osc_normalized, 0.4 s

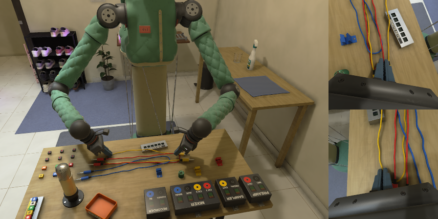R 657 -292 15, -7 50 -86, 99 15 0, 3. L 726 39 39, -23 -45 -87, -89 46 0, 3. Base. Camera 1482 -157 817, -82 14 -56, 17 99 1

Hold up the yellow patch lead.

[0.000, 0.002, 0.000, 0.000, 0.000, 0.000, 0.99, 0.033, 0.429, 0.220, 0.000, 0.000, 0.000, 0.99, 0.000, 0.000, 0.000]
